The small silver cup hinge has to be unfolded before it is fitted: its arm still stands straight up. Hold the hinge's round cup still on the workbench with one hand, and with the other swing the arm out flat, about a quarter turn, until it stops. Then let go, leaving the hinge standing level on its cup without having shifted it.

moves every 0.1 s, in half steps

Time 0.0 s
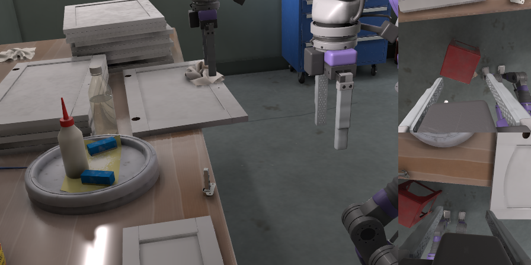C525 R502590525500600500489500599080e601512552 L549588422500600500489500599080e637501471

R500500500500500500478
R504506489500500502500 L494502508
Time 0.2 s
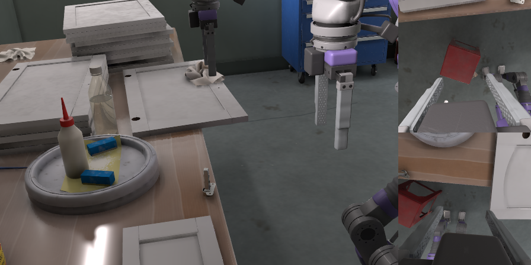C525 R502590525500600500490500599080e601512552 L549588422500600500489500599080e637501471

R510514471499502506500 L482506519500502500500
R513520452501504512500 L469508528
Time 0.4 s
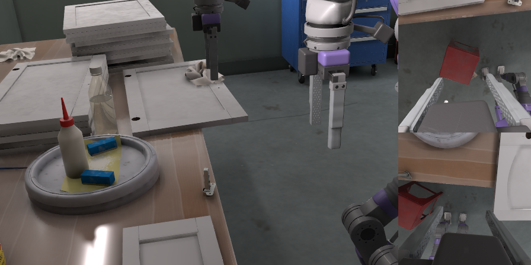C525 R503592521497600500491500600080e603511552 L546589424500600500490500600080e636501470

R518528436501504514500 L459510536500504500500
R522534425500504518500 L453514544
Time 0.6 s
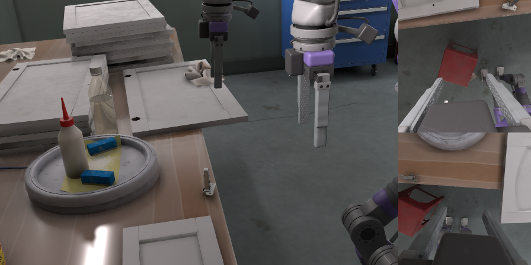C525 R506596513490600501492498600059e605510550 L541590429500600500492500600080e634501470

R523538421501504520500 L449518547500504500500
R522538419499506521500 L448518549500506500500
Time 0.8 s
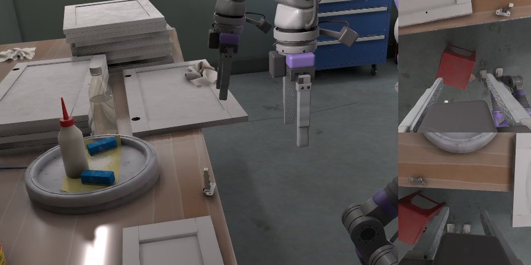C525 R508600504482598501494498600058e608509549 L535592434500600500493501600080e631502469

R520540417499506523500 L446518550500506500500
R518544418500506525500 L446520550500506502500
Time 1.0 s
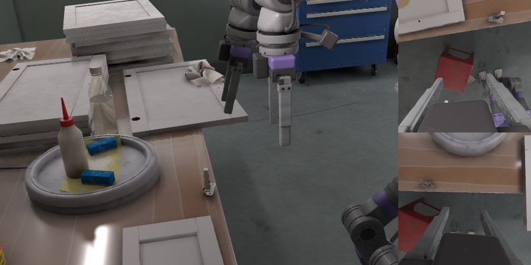C525 R510605495473596502497497600058e609509547 L529594440500600499496501600080e627504468

R515544416500506527500 L448520549502506501500
R512544419500508529500 L448522549502506500500
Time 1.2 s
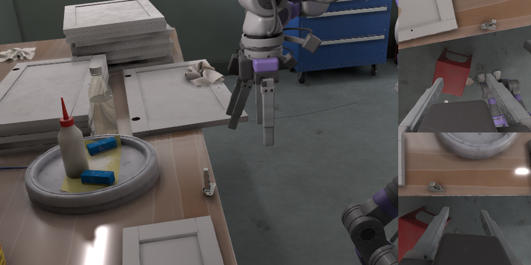C525 R512610486463593503500497600058e609509544 L524596445500600500498500600080e622506468

R507548424501508531500 L448524549500506500500
R503548432501508533500 L450526549500508500500
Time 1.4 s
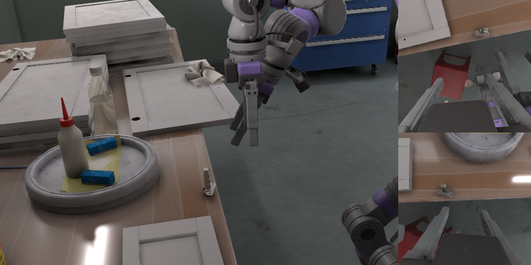C525 R512615478452588505504496600058e607511539 L518599451501600500501500600080e617508468

R499544441501508533500 L449528547500508502500
R492542448499508533500 L451534546500508502500
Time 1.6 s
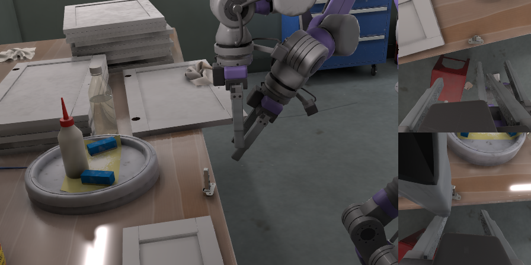C525 R512619473444583506506497600058e605515533 L514601455500600500503500600080e612510469

R489542460499508531500 L453538544500510500500
R485538471500508529500 L458540539500510500500
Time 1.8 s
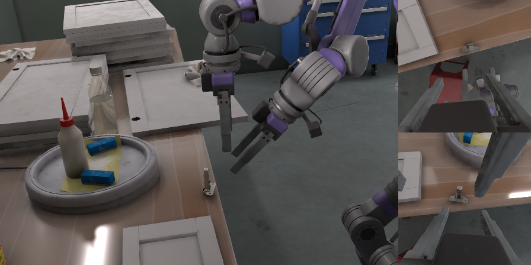C525 R510625467432573509511498599058e603519527 L507607461500600500508500600080e607514469

R481532480502508528500 L465540533500510500500
R481526490502506524500 L475538524500510502500
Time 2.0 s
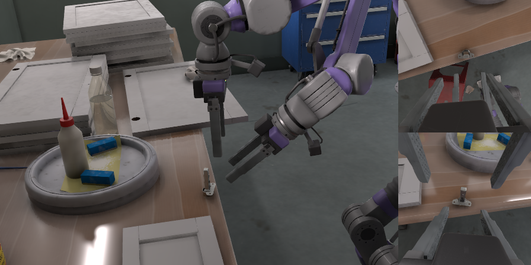C525 R508628465425566511514498599058e601524522 L503611464500600500512500599080e603517470

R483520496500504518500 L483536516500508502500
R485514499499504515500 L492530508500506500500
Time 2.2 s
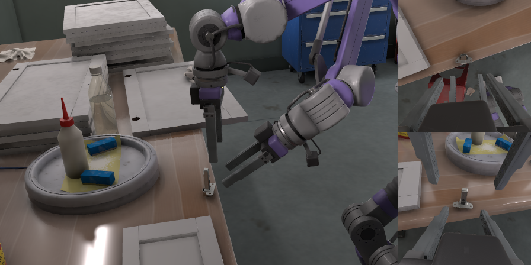C525 R506630465421561512515500599058e599527519 L502615466500600500514500599080e601519471

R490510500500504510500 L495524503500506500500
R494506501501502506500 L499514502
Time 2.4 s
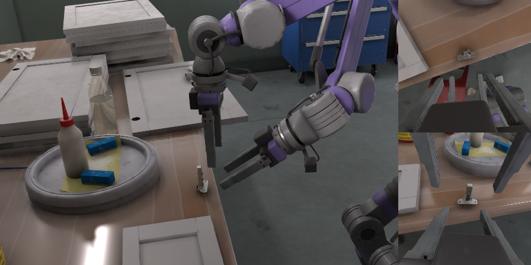C525 R505631465420558513516500599058e598529517 L502617466500600500516500599080e599520471

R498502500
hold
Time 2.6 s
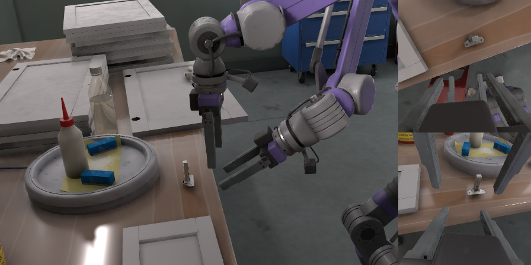C525 R505631465419557514517500599058e598530517 L502618466500600500516500599080e599520471

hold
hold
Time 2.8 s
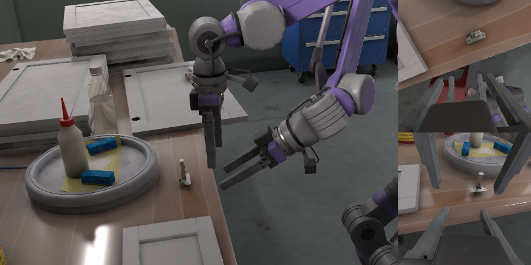C525 R505631465419557514517500599058e598530517 L502618466500600500516500599080e599520471

R498500500 L498500500500500500460
R490502509500496500500 L493504506500496500460
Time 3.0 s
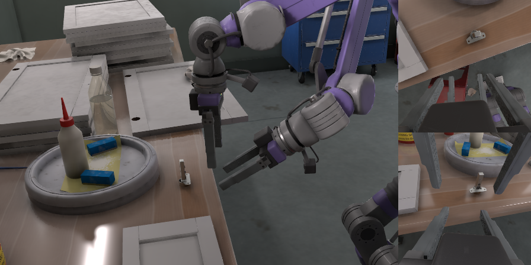C525 R505631465419557513516500599058e598530517 L501618466500600500516500599073e599520471

R479504517500494500500 L486508511500494500460
R474504522500492500500 L481510517500492500460
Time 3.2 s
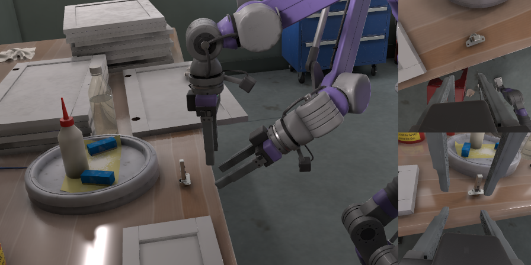C525 R503631467419557512514500599058e597529518 L500619467500600500514500599051e598521471

R472506523500490500500 L479512517500488500460
R470506523500490500500 L479512517500488500460
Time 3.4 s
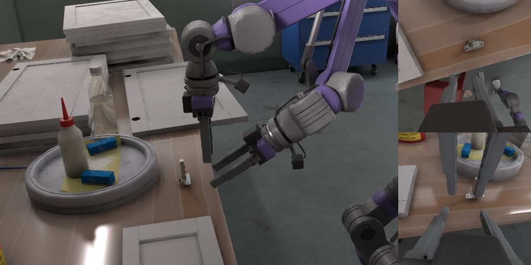C525 R499632470419557508510500600058e596529520 L497620470500600500508500600020e596523472

R470506521500488500500 L479512517500488500500
R470508519498484500500 L479514517500486500500
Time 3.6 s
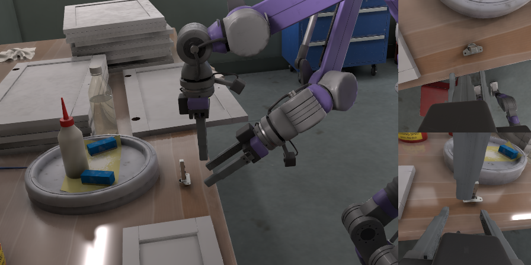C525 R496633472418557504504500600058e594529522 L495622472500600499504500600000e594525472

R469510517498484500500 L481516517500486500500
R468512514500486500500 L481516517502488500500
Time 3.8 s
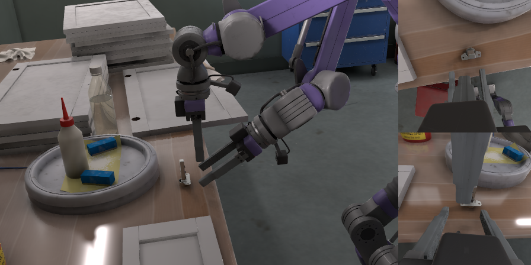C525 R492634474418557499499500600058e593529524 L493624473500600500498500600000e592527473

R467514510500490500500 L483516514502490500500
R473516506500494500500 L486516509500494500500
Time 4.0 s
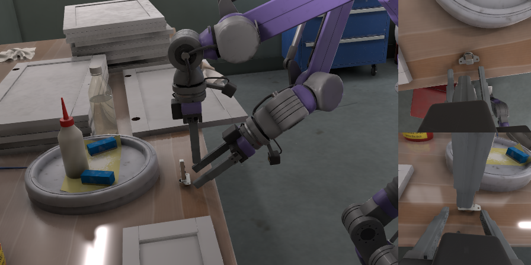C525 R488636475418557496495500600058e591530525 L491625475501600500495500600000e590529473

R478514503 L489514507
R485510499 L493512504
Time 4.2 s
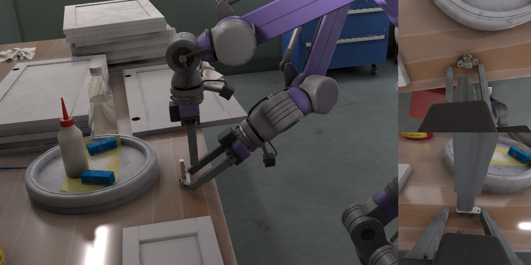C525 R486637476418557495495500600058e589532525 L490627476500600500495500600000e588531474

R490508500 L497508503
L498504500
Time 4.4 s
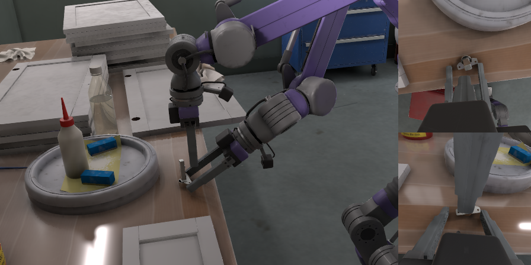C525 R486638476418557496495500600058e588533525 L490627476500600500495500600000e588532474

L500502500
hold
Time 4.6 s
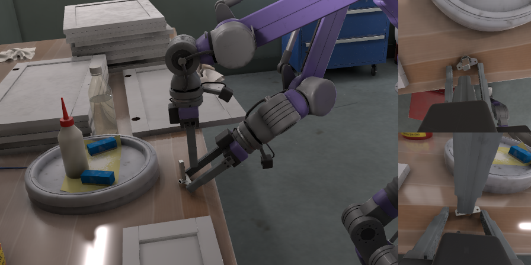C525 R485638476418557496495500600058e588533525 L490628476500600500495500600000e588532474

hold
R500500502500494500500 L499500502500498500500
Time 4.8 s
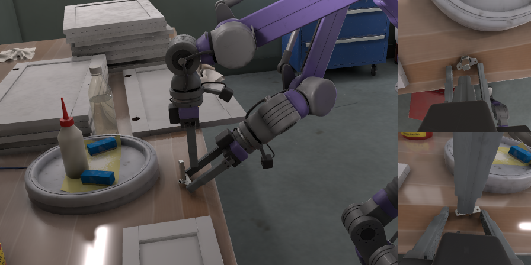C525 R486638475418557495494500600058e588533525 L490628476500600500495500600000e588532474

R501500506500486500500 L495500503
R497500505500478500500 L493500506500498500500
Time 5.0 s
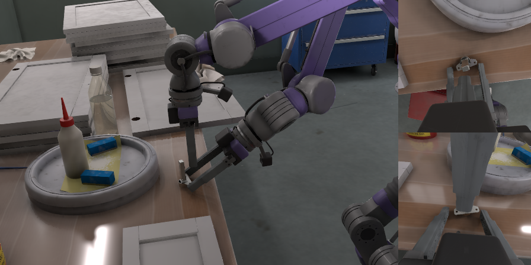C525 R486638476419557490487500599058e588532526 L489628476500600500494500600000e587532474

R492500502500470500500 L495500505500496500500
R488500501500470500500 L495500505
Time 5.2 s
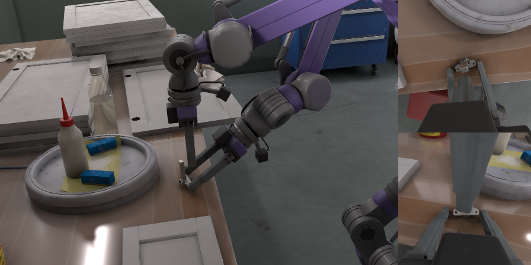C525 R484638476420557480476500597058e587531529 L488628477500600500492500600000e587533474

R488500501500474500500 L497500505500498500500
R494498499500484500500 L499500502
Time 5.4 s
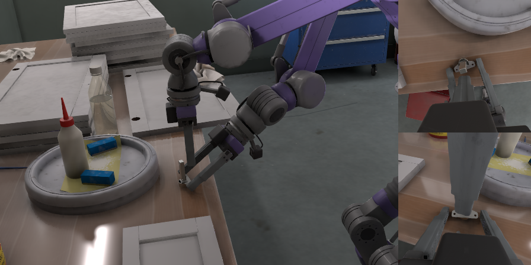C525 R483638476422557475469500595058e586531531 L488628477500600500492500600000e587533474

hold
hold
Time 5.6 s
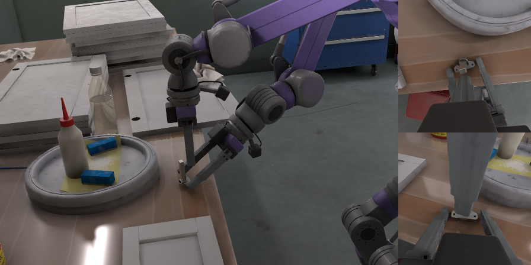C525 R483638476423557473467500594058e586531531 L488628477500600500492500600000e587533474

R500502498
R500502498500500500478
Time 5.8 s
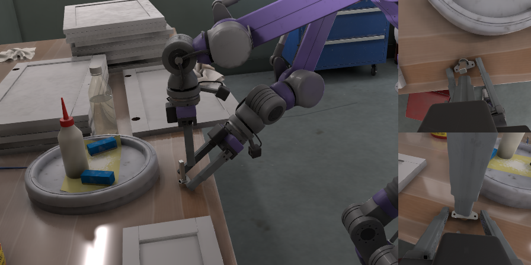C525 R483638476423557473467500594058e586531531 L488628477500600500492500600000e587533474

R500500500
hold
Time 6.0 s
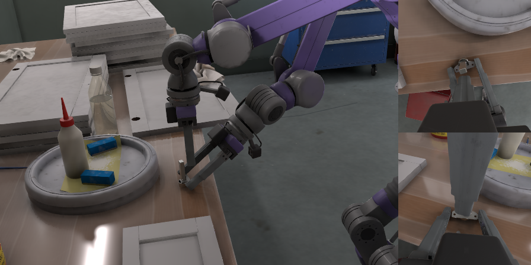C525 R483638476423557473467500594048e586531531 L488628477500600500492500600000e587533474

hold
hold
hold
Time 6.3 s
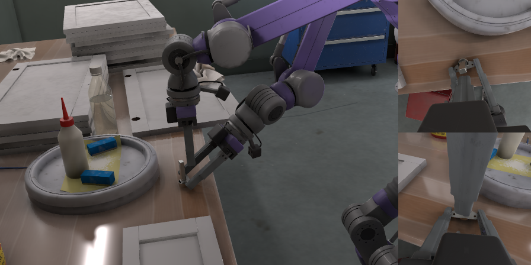C525 R483638476423557473467500594047e586531531 L488628477500600500492500600000e587533474

R500500500500502500500
R500500500500508500500
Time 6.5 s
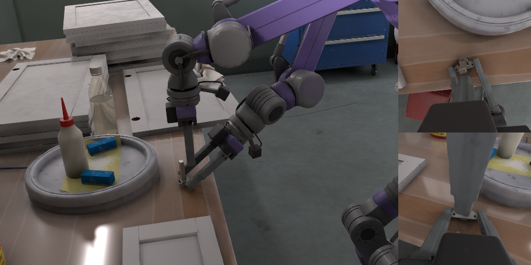C525 R483638476422557474468500595047e586531531 L488628477500600500492500600000e587533474

R502500500500516500500
R504500501500524500500
